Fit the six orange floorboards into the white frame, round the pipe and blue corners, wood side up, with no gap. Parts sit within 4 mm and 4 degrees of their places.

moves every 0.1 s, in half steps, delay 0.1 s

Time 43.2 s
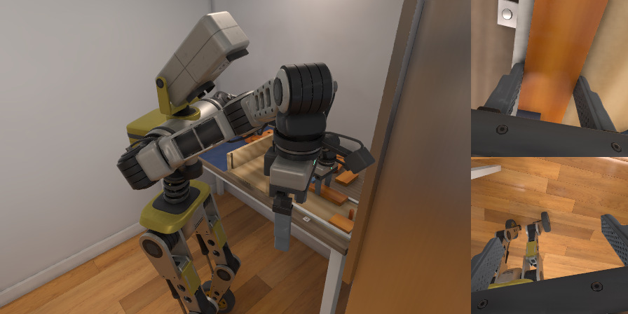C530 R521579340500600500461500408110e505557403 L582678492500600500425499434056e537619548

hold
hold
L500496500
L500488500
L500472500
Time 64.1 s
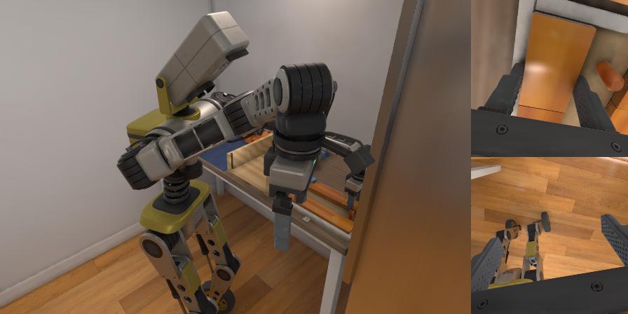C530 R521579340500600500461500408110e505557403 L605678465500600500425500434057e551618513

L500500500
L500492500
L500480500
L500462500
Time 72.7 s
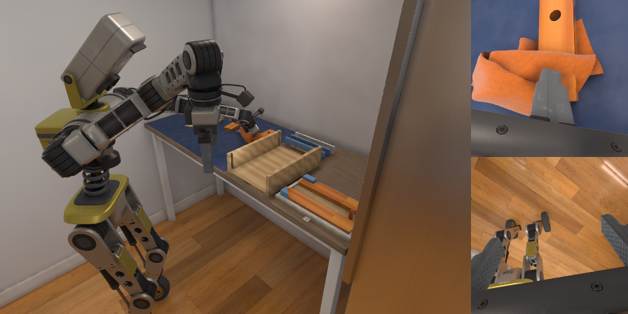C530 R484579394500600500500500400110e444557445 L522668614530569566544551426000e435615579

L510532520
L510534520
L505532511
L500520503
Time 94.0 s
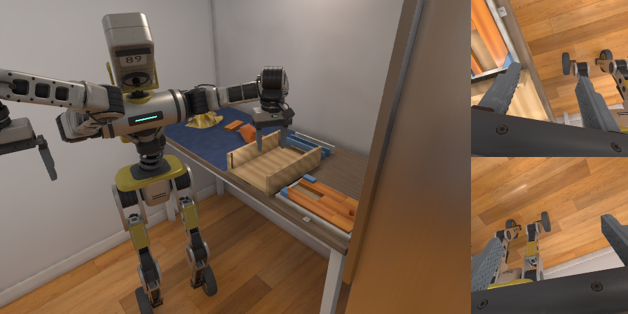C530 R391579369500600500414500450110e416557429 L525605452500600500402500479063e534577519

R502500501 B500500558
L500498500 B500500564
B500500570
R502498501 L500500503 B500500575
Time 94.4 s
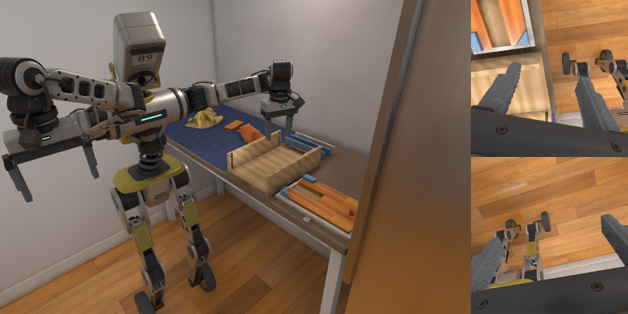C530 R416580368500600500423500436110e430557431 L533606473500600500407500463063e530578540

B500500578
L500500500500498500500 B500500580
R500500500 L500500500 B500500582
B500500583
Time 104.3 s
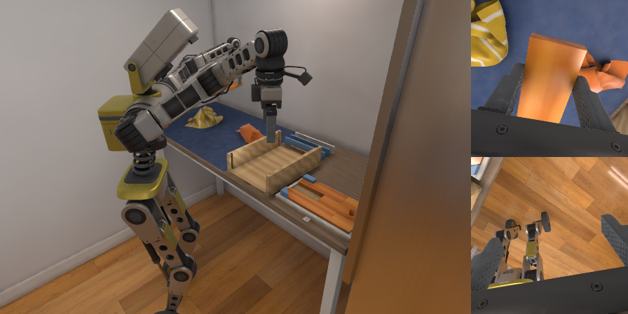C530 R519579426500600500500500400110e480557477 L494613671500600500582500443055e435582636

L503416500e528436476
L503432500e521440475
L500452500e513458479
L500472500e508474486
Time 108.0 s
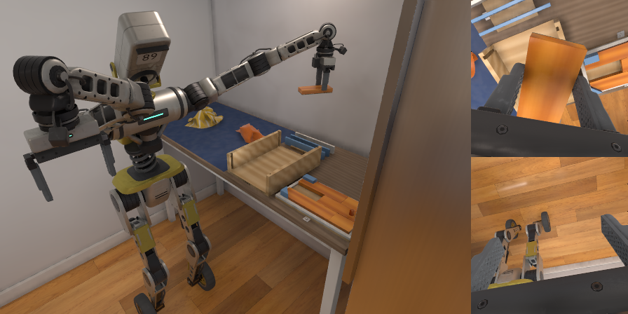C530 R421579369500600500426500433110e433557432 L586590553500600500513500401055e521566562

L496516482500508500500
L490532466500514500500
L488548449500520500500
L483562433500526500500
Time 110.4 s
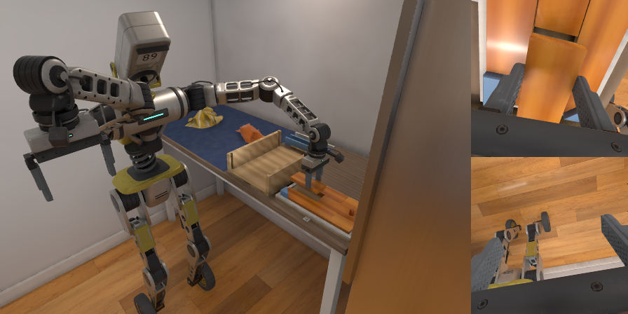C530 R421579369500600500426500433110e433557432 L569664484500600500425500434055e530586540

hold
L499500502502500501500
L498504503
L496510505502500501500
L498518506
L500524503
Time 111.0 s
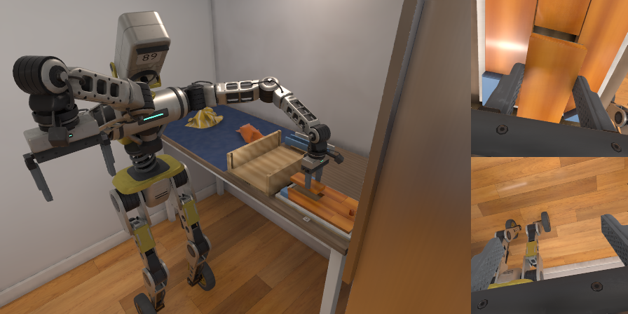C530 R421579369500600500426500433110e433557432 L569666484499600501425500434055e530586539

L500526500
L498526499
L500522500
L500518500
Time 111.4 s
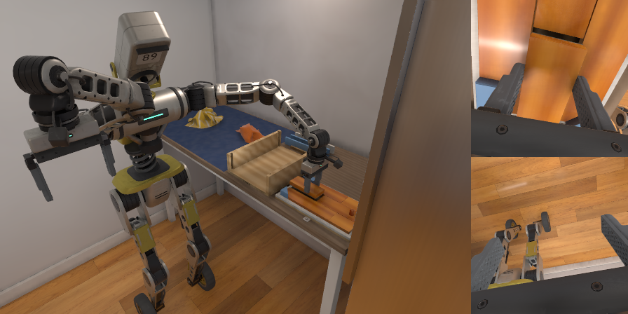C530 R421579369500600500426500433110e433557432 L569671485499600501425500434055e530589538

L501512498
L502512497
L502510497
L501510498
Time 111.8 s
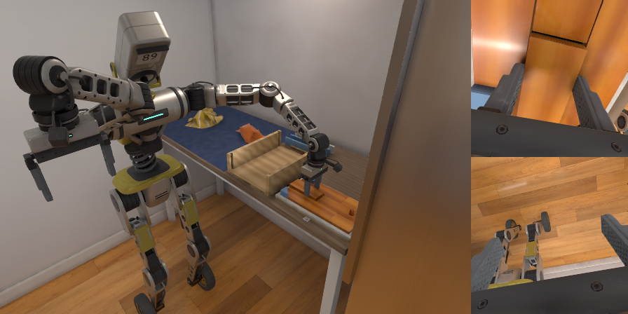C530 R421579369500600500426500433110e433557432 L569674484499600501425500434055e530591537

L500506500
hold
hold
hold
L499502502500500500510
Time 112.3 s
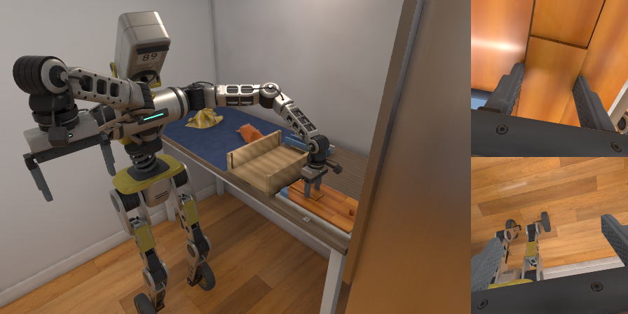C530 R421579369500600500426500433110e433557432 L569676484499600501425500434055e531591536

L499502502500500500508
hold
hold
L502498501
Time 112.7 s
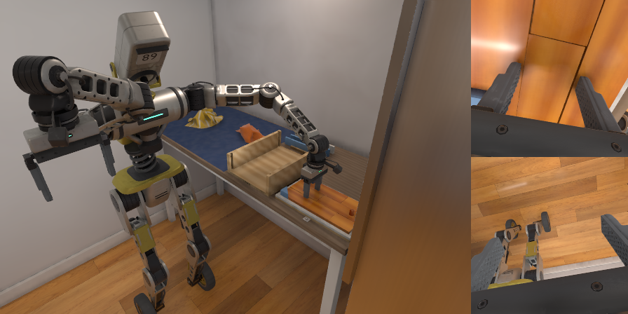C530 R421579369500600500426500433110e433557432 L569676484499600501425500434063e530591537

L500488500
L501472498
L501446498
L500422500e499462514
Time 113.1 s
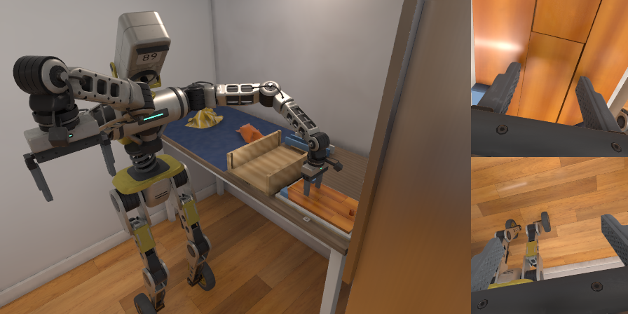C530 R421579369500600500426500433110e433557432 L569672484499600501425500434063e530590537

L500408500e495456521
L500404500e494460518
L500416500500500500500
L500432500
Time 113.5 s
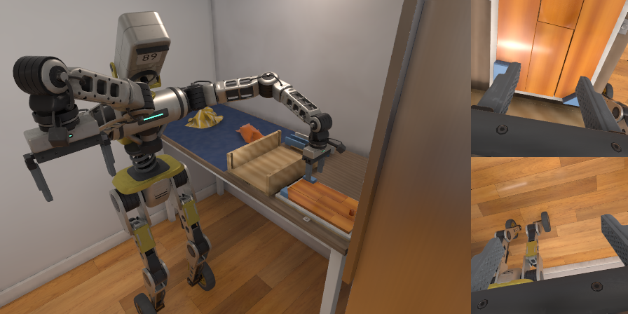C530 R421579369500600500426500433110e433557432 L569652484500600501425500434063e530582541

L500456500
L498474499
L500488497
L500496500
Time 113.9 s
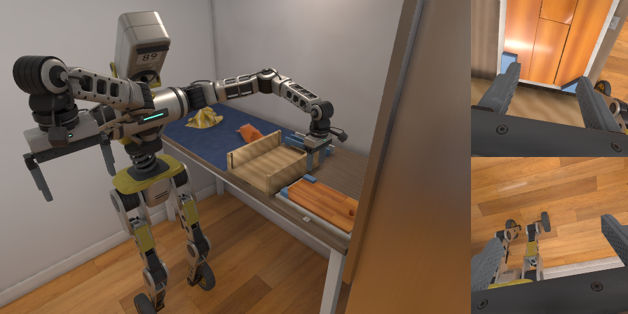C530 R421579369500600500426500433110e433557432 L569644484500600501425500434063e529578543

hold
hold
hold
hold
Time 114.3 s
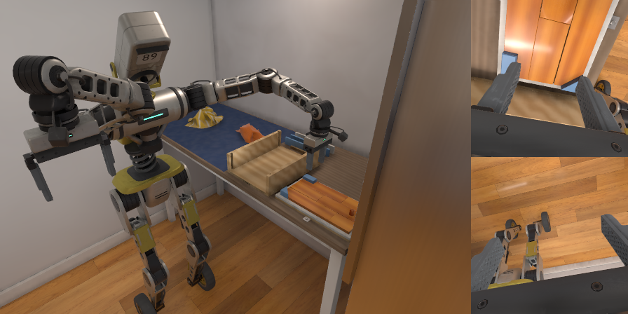C530 R421579369500600500426500433110e433557432 L569643484500600501425500434063e529578543

hold
hold
hold
hold
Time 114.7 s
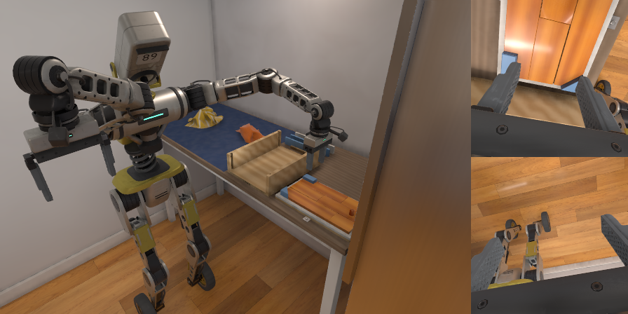C530 R421579369500600500426500433110e433557432 L569643484500600501425500434063e529578543

done
